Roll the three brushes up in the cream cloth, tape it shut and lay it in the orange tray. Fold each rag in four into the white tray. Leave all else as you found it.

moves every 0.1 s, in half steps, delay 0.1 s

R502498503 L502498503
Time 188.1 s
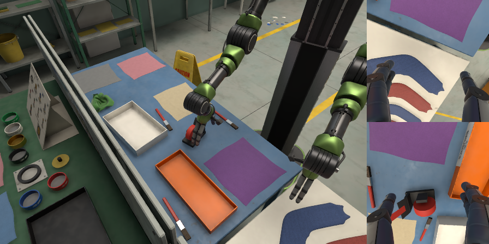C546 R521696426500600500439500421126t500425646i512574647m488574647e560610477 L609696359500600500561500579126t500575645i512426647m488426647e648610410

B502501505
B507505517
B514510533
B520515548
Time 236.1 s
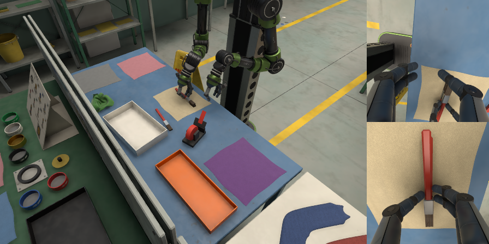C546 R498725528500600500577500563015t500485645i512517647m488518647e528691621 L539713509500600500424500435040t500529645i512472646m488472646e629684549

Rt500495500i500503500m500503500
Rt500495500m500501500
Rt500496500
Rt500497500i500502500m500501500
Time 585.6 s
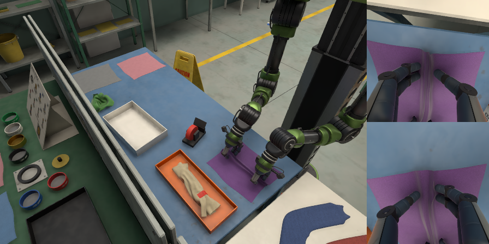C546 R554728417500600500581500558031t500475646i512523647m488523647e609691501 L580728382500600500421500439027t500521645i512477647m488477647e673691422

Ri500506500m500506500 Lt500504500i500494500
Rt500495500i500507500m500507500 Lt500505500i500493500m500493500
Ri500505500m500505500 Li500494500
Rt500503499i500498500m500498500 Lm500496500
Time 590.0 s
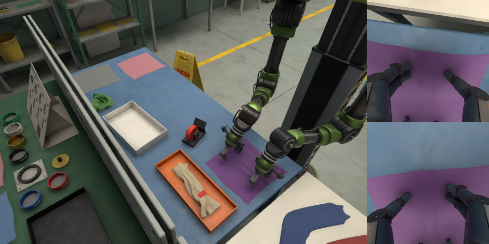C546 R554728417500600500581500558068t500458646i512543647m488542647e609691501 L580728382500600500421500439066t500541645i512458646m488458646e673691422

Rt500520496i500485498m500484498 Lt500499500
Rt500520496i500483498m500483498 Lt500493499i500505500m500505500
Rt500512498i500488499m500488499 Lt500487499i500510500m500510500
Rt500490503i500503502m500504502 Lt500483497i500514499m500514499
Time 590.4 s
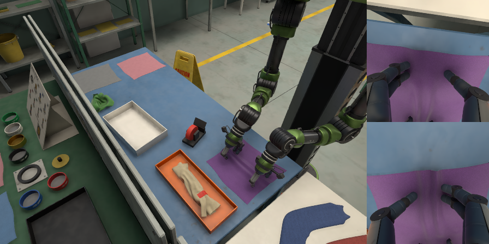C546 R554728417500600500581500558040t500474643i512531645m488530645e609691501 L580728382500600500421500439066t500540645i512457647m488457646e673691422

Rt500481503i500515502m500515502 Lt500489498
Rt500482503i500518502m500519502 Lt500508501i500499500m500499500
Rt500489501i500516501m500517501 Lt500515502i500491501m500491501
Ri500511501m500512501 Li500488501m500488501
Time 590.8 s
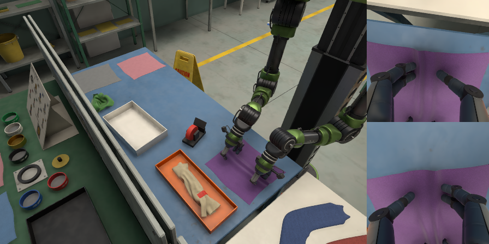C546 R554728417500600500581500558057t500462645i512537646m488536646e609690501 L580728382500600500421500439041t500527643i512469646m488469646e673691422

Ri500507500m500508500 Lt500508501i500489501m500489501
Li500492501
Ri500502500m500503500 Lt500501500m500495500
Ri500500501m500501500 Lm500497500
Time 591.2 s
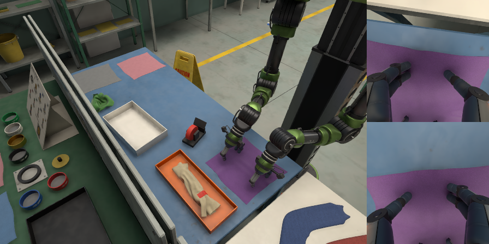C546 R554728417500600500581500558070t500459646i512546647m488545647e609690501 L580728382500600500421500439066t500541645i512458647m488458647e673691422

Ri500499500 Li500498500m500499500
Ri500498500m500499500 Li500499500m500502500
Ri500497500m500498500 Lm500504500
Ri500496500 Li500501500m500504500
Ri500496500m500497501 Lm500504500
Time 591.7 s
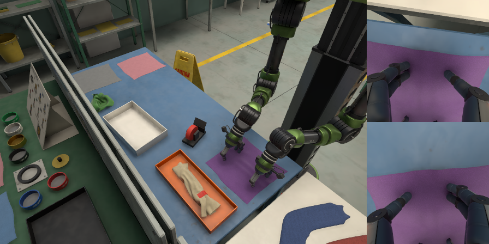C546 R554728417500600500581500558069t500458645i512545647m488544646e609691501 L580728382500600500421500439067t500541645i512457647m488457647e673691422

Ri500495500m500496501 Li500502500m500504500
hold
Ri500496500m500495500 Li500503500
hold
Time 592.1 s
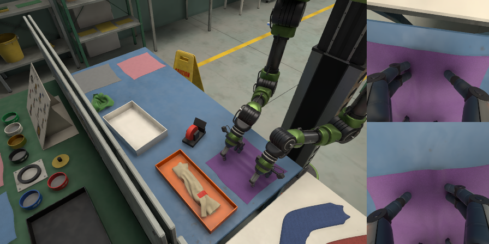C546 R554728417500600500581500558066t500458646i512540646m488543647e609690501 L580728382500600500421500439065t500541645i512458646m488460646e673691422

Rm500495500 Lt500499500i500503500
R501502502 L503500501t500494500i500504500m500505500
R502500503t500501500 L503498501t500487498i500509499m500510499
R503498505 L504496502t500479496i500515498m500516498
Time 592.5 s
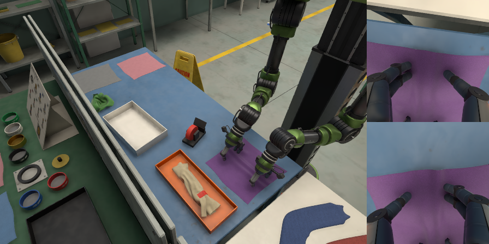C546 R554728417500600500581500558064t500458646i512539646m488540646e609691501 L580728382500600500421500439063t500540645i512460646m488461646e673691422

R506496506i500500501 L508494505t500477494i500518497m500518496
R509496506i500501500 L509494506t500505502i500500501m500498501
R509498506 L509496506t500509504i500498502m500496502
R509500506i500501500m500501500 L506498506t500512504
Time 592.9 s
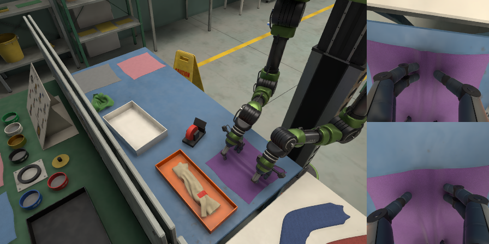C546 R555728418500600500581500558063t500459646i512539647m488538647e610691502 L581727383500600500421500439033t500524643i512473645m488474645e674691422

R506500506t500504500i500496500m500496500 L506498506t500501501i500502501m500501501
Rt500512500i500488500m500489500 Lt500494499i500504500m500504500
R502500503t500512500m500488500 L504500502t500497500i500503500m500503500
R501502502t500501500i500499500m500499500 L503502501t500495499i500504499m500504499
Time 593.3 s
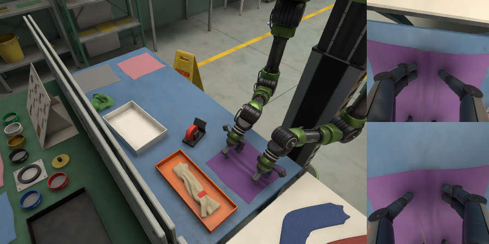C546 R556728419500600500581500558051t500465646i512533647m488533647e610691503 L582727383500600500421500439038t500527645i512472647m488473647e675691422

R503504501t500507499i500495499m500494499 L501504502t500501500i500501500m500501500
R503506501t500515496i500488497m500488497 L501506502
Rt500524492i500481495m500481495 L501506502
R501506502t500520493i500483496m500484496
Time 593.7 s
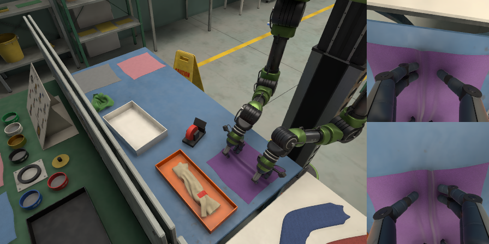C546 R556728419500600500581500558037t500473645i512527646m488526646e611691503 L582728384500600500421500439035t500527645i512474646m488474646e676691422

Rt500511497i500490498m500490498
Rt500501502i500497501m500497501
Rt500496504i500501502m500501502
Rt500494504i500503502m500502502
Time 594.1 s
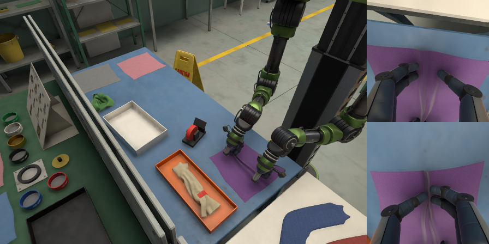C546 R556729419500600500581500558003t500491639i512512643m488511643e611691503 L582728384500600500421500439036t500527645i512474646m488474646e675691422

Ri500503502m500502502 Lm500499501
Rt500496502i500503502m500503502
R500504500t500496502i500503502m500503502 Li500499501
L500504500
R501506502t500497502
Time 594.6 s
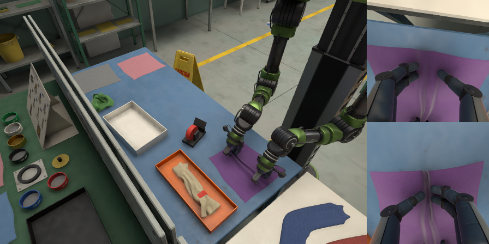C546 R556728419500600500581500558011t500486643i512514645m488513645e611691503 L582728384500600500421500439036t500527645i512474646m488475647e675691422

hold
Lm500499500
Rt500497501i500502501m500503501 Lt500499500i500501500m500502500
Rt500494501i500505501m500505501 Lt500491498i500508498m500508498
Rt500491501i500508501m500509501 Lt500483495i500514496m500515496
R501506502t500490501i500510501m500510501 Lt500480493i500517495m500517495
Rt500491502i500509502m500510502 Lt500487496i500511497m500511497
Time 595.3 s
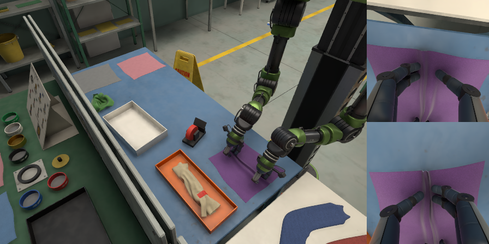C546 R556728419500600500581501558014t500484644i512515645m488514645e611691503 L582728383500600500421500439029t500523644i512477646m488478646e675691422

Rt500492502i500508502m500509502 L501502502t500497500i500504500m500504500
R502506503t500493502i500507502m500508502 Lt500504503i500499502m500499502
R502506503i500506501m500507501 L501504502t500505503i500498502m500498502
R502506503i500505501 Lt500504503i500498502
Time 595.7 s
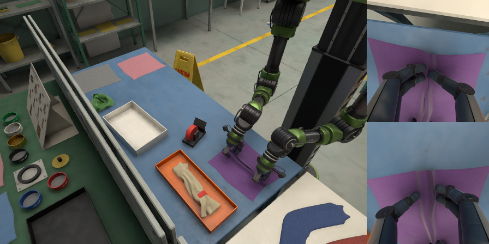C546 R556728419500600500581500558031t500475645i512523646m488523646e610691503 L582729383500600500421500439005t500511641i512489643m488489643e675691422

Ri500504501 Lt500504502i500497502m500497502
Rt500498500 L503506501t500503502
Rt500506498i500496499m500496499 L503506501
Rt500514496i500490498m500490498 L503506501i500497502m500497502
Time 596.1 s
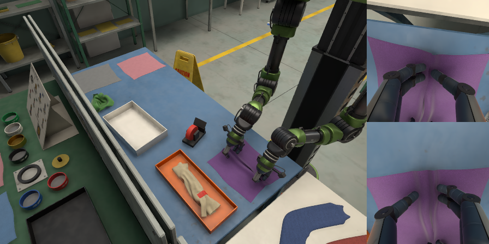C546 R556728419500600500581500558036t500473646i512526647m488527646e610691503 L582729383500600500421500439009t500514644i512488644m488489644e675691422

Rt500520493i500485496m500484496
R501504502t500519493i500485496m500485496 L503504501t500503502i500497502
Rt500511496i500489497m500489497 Lt500505502i500494502m500494502
R503502501t500502501i500496500m500497500 Lt500508502i500491502m500491502
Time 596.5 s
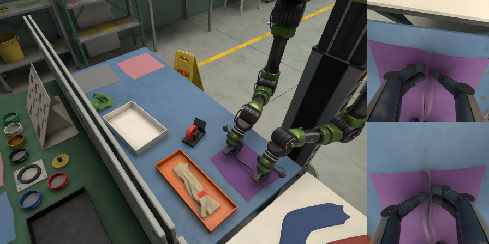C546 R556729419500600500581500558002t500493639i512512643m488512643e610691503 L582728383500600500421500439010t500515644i512488645m488488645e675691422

R503502501t500496504i500501502m500501502 Lt500509501i500490501m500490501
R503506501t500494504i500503502m500503502 Lt500508501i500491501m500490501
R500508500t500495503i500504502m500503502 L503504501t500507500i500492501m500491501
Ri500504502m500504502 Lt500506501i500493502
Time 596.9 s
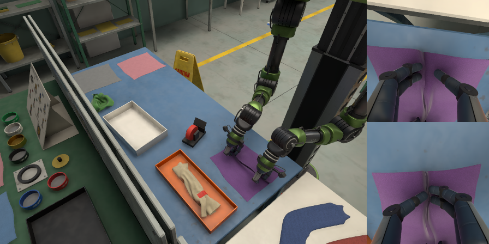C546 R556729419500600500581500558002t500491642i512510643m488511643e611691503 L582728383500600500421500439024t500521645i512480645m488480646e676691422

R501508502t500495503m500504503 Lt500505501i500494502m500494502
R501506502i500504503 L500506500t500499500i500498501m500499501
Rt500493503i500506503m500505503 L501506502t500489497i500506499m500507499
Rt500491502i500508502m500508502 Lt500481493i500513496m500513496
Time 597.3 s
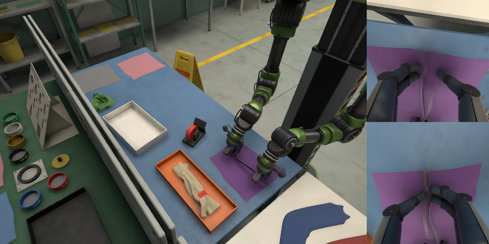C546 R556728419500600500581501558006t500489643i512512645m488512645e610691503 L582728383500600500421500439030t500525645i512478646m488477646e675691422

R504508502t500490502i500509502m500509502 L501504502t500479492i500516495m500516495
R504506502t500490502i500509502m500509502 Lt500486495
Rt500491502i500508502m500508502 L500500500t500497500i500504500m500504500
Rt500492502i500507502m500507502 L501502502t500503503i500500502m500500502
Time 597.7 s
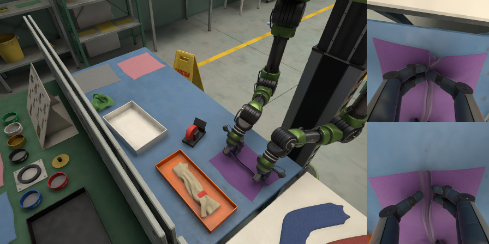C546 R556728418500600500581500558019t500481644i512517646m488517646e610691503 L582729383500600500421500439000t500506639i512490643m488490643e675691422

R502506503i500507502m500506502 Lt500505504i500498502m500499502
Rm500506502 L503504501t500505504i500498502m500498502
Rt500496501 Lt500504503i500497502
Rt500501500i500499500m500500501 Lt500504502m500497502
Rt500508498i500494499m500495499
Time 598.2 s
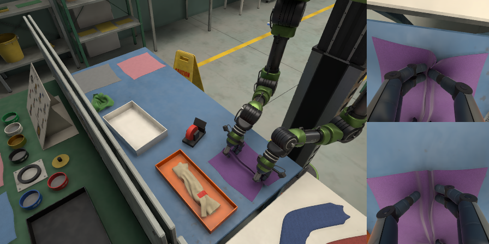C546 R556728419500600500581500558029t500476646i512522647m488521647e610691503 L582728383500600500421500439003t500510643i512490644m488490645e676691422

R502506503t500513496i500490497m500490497
Rt500514495i500489497m500489497
Rt500513495i500489497m500489497 Lt500503502i500497502
R500502500t500506498i500494499m500494499 L501504502t500505502i500496502m500495502
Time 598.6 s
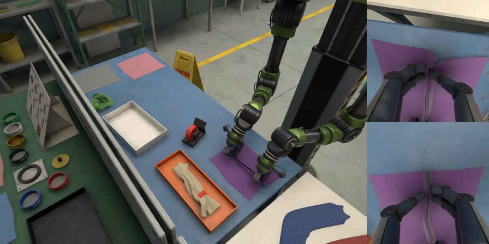C546 R556729419500600500581500558006t500489642i512512644m488512644e611691503 L582728383500600500421500439005t500511643i512489645m488489645e676691422

R500502500t500500501i500499500m500499500 Lt500508502i500493502m500493502
R500504500t500497503i500502502m500502502 Lt500508502i500492502m500492502
R501506502t500496503i500503502m500503502 Lt500508501i500492501m500493501
Rt500496502i500503502 L503506501t500507501i500493501m500493501
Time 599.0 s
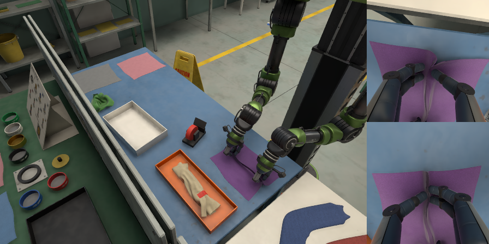C546 R556729419500600500581500558001t500491642i512509644m488509643e611691503 L582728383500600500421500439012t500515645i512486646m488486646e675691422

Rt500496502m500503502 Lt500506501i500494501m500494501
R501506502i500503502 L503504501i500495501
Rt500496502m500503502 Lt500501500i500499500m500499500
Rt500495502i500504502m500505502 Lt500491497i500507498m500507498
Rt500494502i500506502m500506502 Lt500483494i500514496m500514496
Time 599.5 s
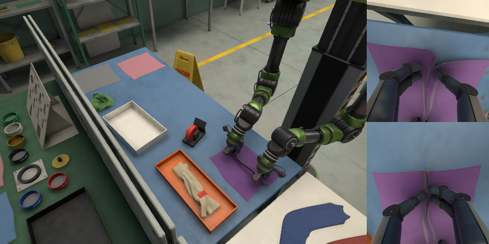C546 R556728419500600500581500558003t500489643i512510644m488510644e610691503 L582728383500600500421500439023t500521645i512481646m488481646e675691422

R504506502t500493502i500507502m500507502 Lt500480492i500515495m500515495
Ri500507502m500507502 L500502500i500512496m500512496
R502506503t500494502i500507502m500507502 L500502500t500494498i500506499m500506499
R502506503t500494502i500507502m500507502 Lt500498500i500502500m500503500
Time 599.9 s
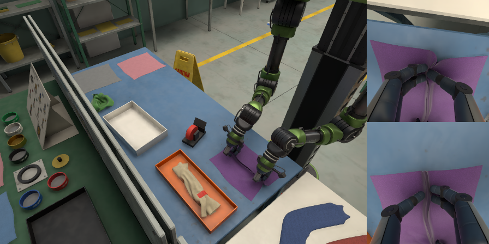C546 R556728419500600500581500558011t500485644i512513645m488513645e611691503 L582729383500600500421500439000t500507640i512491643m488491643e676691422

Rt500494502m500507502 L501504502t500501502i500499501m500500501
R501506502t500495502i500506502 Lt500502502i500498501m500499501
R501506502 Lt500503503i500497502m500498502
Rt500500501i500501500m500501500 Lt500503502
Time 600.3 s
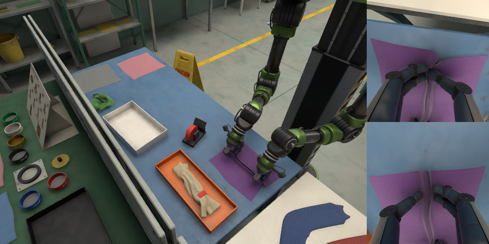C546 R556728419500600500581500558019t500481645i512518646m488518646e610691503 L582729383500600500421500439000t500509642i512491644m488491644e676691422

R502506503t500510497i500492498m500492498 Lt500504502i500496502m500497502
Rt500517492i500486495m500486495 Lt500506502i500495502m500495502
Rt500520490i500483494m500483494 L503504501t500507502i500494502m500494502
Rt500515493i500487495m500487495 Lt500505502i500496502m500495502
Rt500510496m500491497 Lt500505502i500496502
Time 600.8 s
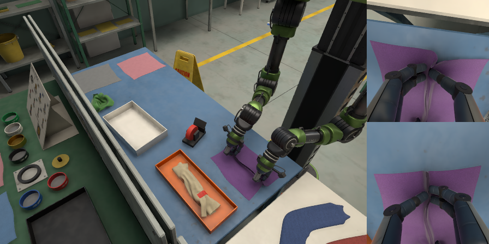C546 R556729419500600500581500558000t500492641i512510644m488510644e611691503 L582728383500600500421500439004t500510643i512490645m488490645e675691422

R500502500i500491497 Lt500501501i500499501m500499501
R500504500t500509496i500492497 Lt500495498i500503499m500504499
R501506502t500507497i500493498m500494498 Lt500490496i500507497m500508497
R501508502t500505499i500495499m500495499 L503504501i500507498
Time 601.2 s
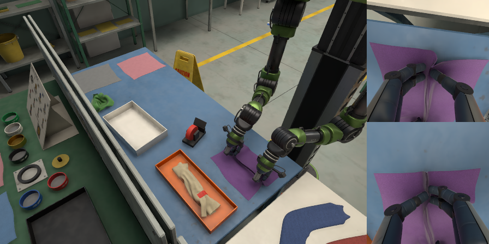C546 R556729419500600500581500558000t500493641i512508644m488508644e611691503 L582728383500600500421500439008t500513644i512488645m488489646e676691422

R501506502t500504499i500496499m500497499 Lt500496498i500503499m500503499
Rt500503500i500497500m500498500 L500504500t500499500i500501500m500501500
Rt500501500i500498500m500499500 Lt500500501i500499501m500500501
R501506502t500499501i500500501m500500501 L501506502t500502501i500498501m500499501
Rt500498501i500501501m500501501 Lt500502501m500498501
R501506502t500497501i500502501m500502501 L501506502t500503501i500498501
Rt500501500i500499500m500500501 Lt500500501i500500501m500500501
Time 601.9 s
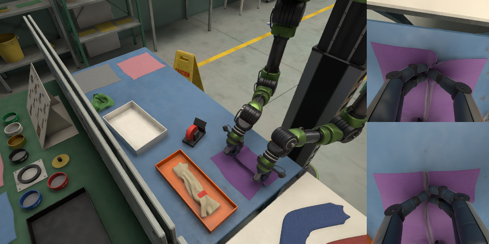C546 R556729419500600500581500558000t500491643i512508644m488508644e610691503 L582728383500600500421500439001t500509643i512491644m488492645e675691422

Rt500506498i500496499m500496499 L501504502t500495498i500504499m500504499
R501504502t500511495i500491497m500492497 Lt500489495i500508497m500509497
Ri500492497 Lm500508497
R501506502t500513494i500489496m500490496 Lt500486494i500510496m500511496
Rt500514493m500489496 Lt500485492i500511495m500512495
L503504501
R501504502i500489496
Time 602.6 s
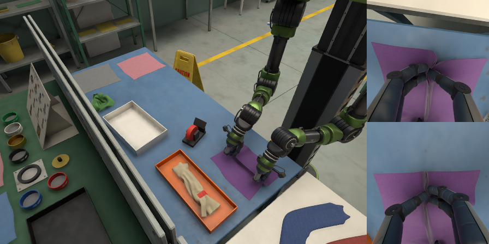C546 R556729419500600500581500558000t500493642i512507644m488507644e610691503 L582728384500600500421500439000t500508643i512493644m488492645e675691422

Ri500489495
R501506502 L503506501
Rm500489495
hold
L503504501
hold
hold
R500500500 L500500500
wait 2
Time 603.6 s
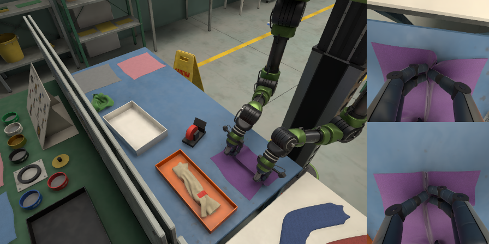C546 R556729419500600500581500558000t500493642i512507644m488507644e610691503 L582728384500600500421500439000t500508643i512493644m488493645e676691422

R501500502
hold
R501498502 L501498502
hold
hold
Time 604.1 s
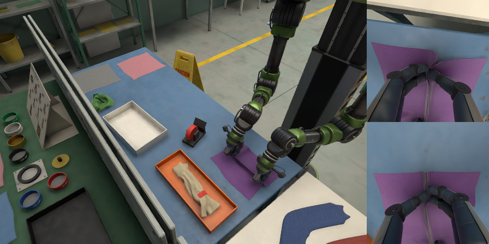C546 R556729419500600500581500558000t500493642i512507644m488507644e610691503 L582728383500600500421500439000t500508643i512493644m488492645e675691422

hold
Rt500513494i500490496m500490496 Lt500486493i500510496m500511495
Rt500506497i500496498m500496498 Lt500493497i500505498m500505498
Rt500496501i500504501m500504501 Lt500503501i500497501m500497501
Rt500491503i500507502m500508502 Lt500507503i500493502m500493502
Rt500490503i500508502m500508502 Lt500508503i500492502m500493502
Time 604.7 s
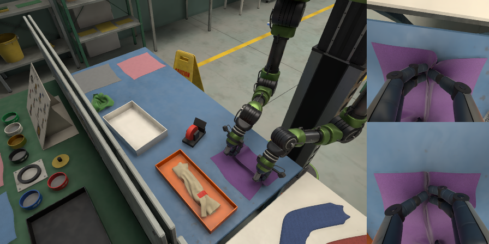C546 R556728419500600500581500558000t500491643i512509645m488508645e610691503 L582728383500600500421500439000t500509643i512492645m488491645e675691422

Ri500507502m500508502 Lt500508503i500494502m500493502
Rt500492502i500508502m500508502 Lt500508501i500495501m500493501
Rt500493501i500507501m500507501 Lt500508501m500494501
Rt500494501i500506501m500506501 Lm500495500
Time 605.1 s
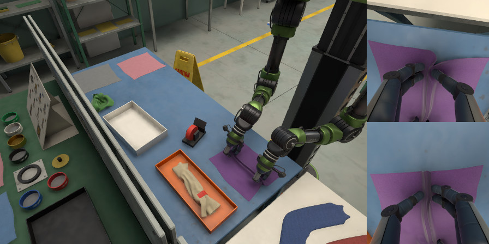C546 R556728419500600500581500558015t500484645i512515646m488516646e610691503 L582728384500600500421500439013t500515646i512485647m488485647e675691422

hold
Rt500494500i500506500m500506500 Lt500505500i500497500m500495500
Li500497500
Rt500493500i500507500m500507500 Lt500506500i500494500
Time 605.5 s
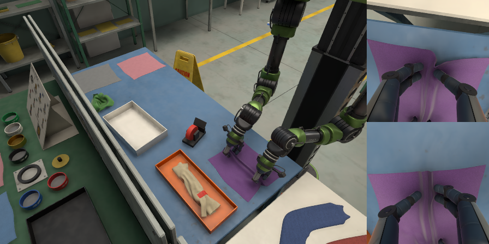C546 R556728419500600500581500558026t500478646i512521647m488521647e610691503 L582728383500600500421500439023t500521645i512483646m488480647e675691422

hold
Rt500494500i500507500m500507500 Lt500506500i500493500m500497500
Li500494500m500497500
Rt500494500i500507500m500507500 Lt500505500i500493500m500495500
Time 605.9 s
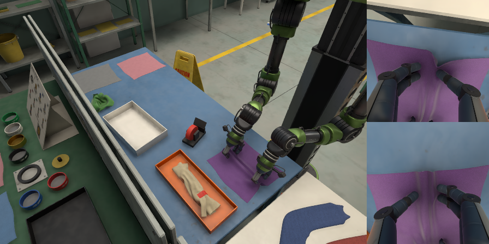C546 R555728419500600500581500558038t500472645i512527646m488527646e610691503 L582728383500600500421500439032t500526645i512477646m488478646e675691422

Rt500496500m500505500 Lt500503501m500495501
Rt500506499i500495500m500495500 Lt500498500i500501500m500501500
Rt500516496i500487498m500487498 Lt500488497i500510498m500509498
Rt500524493i500481496m500481496 Lt500480493i500516496m500516495
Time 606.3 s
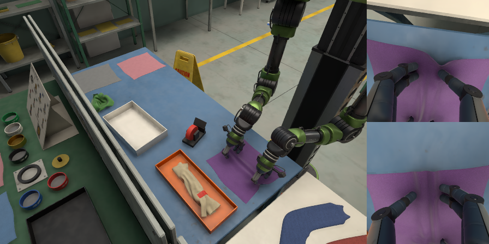C546 R556728419500600500581500558041t500471645i512529646m488529646e610691503 L582728383500600500421500439036t500528645i512474646m488476646e675691422

Lt500480493i500516496m500516495
Rt500510497 Lt500488495i500510497m500510497
Rt500496502i500502501m500502501 Lt500501501i500499501m500499501
Rt500483505i500512503m500512503 Lt500514506i500489504m500487504
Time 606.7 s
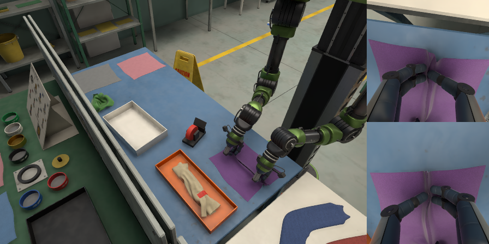C546 R556729419500600500581500558004t500491639i512513643m488513643e610691503 L582728383500600500421500439001t500508639i512490642m488491642e675691422

Rt500479506i500516504m500516504 Lt500519506i500485504m500483504
Lt500515505i500488503m500486503
Ri500510502m500510502 Lt500508502i500491502
Rt500496501i500507501m500507501 Lt500504501i500493501m500495501
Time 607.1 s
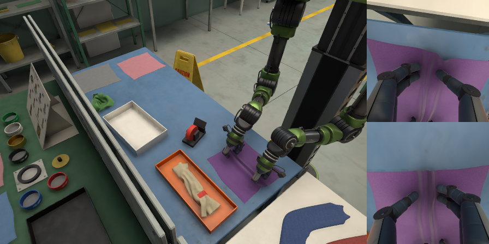C546 R556728419500600500581500558037t500472645i512526646m488526646e610691503 L582728384500600500421500439032t500525645i512477646m488476646e675691422

Rt500497501i500506501
Rt500495500i500507500m500507500 Lt500505500i500493500m500497500
Rt500495500i500507500 Lm500497500
Rt500495500m500505500 Lt500504500
